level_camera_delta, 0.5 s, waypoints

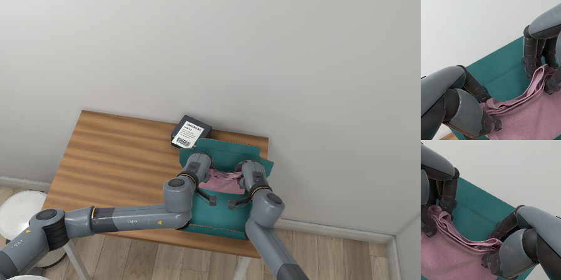R 176 1100 667, -20 89 40, 4 -40 91, 3, tips 17 39 123, 24 58 124, 6 58 125, -13 52 121. L 80 1102 681, 30 90 33, -18 39 -90, 2, tips 16 -34 125, 24 -53 126, 6 -52 125, -13 -48 121. Base. Camera 1323, 6 81 59, 100 -8 0

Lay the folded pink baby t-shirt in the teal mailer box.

R504584536500501500497t504525489i499485494m500490496r500500500 L503585535500500500498t505466485i498518492m500511494r500500500 B500500500
